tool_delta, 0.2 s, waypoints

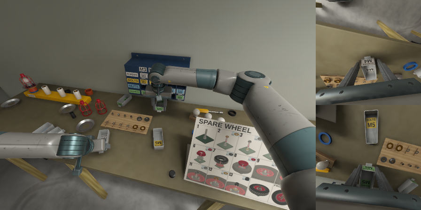R 10 495 556, 4 97 24, -99 1 13, 51. L -296 592 356, -7 87 50, -99 1 -15, 68. Base. Head -5 40. Camera 617, 0 65 76, 100 0 0

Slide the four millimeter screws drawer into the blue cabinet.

R494497504499501501489 L502500503500500500472 B500500500
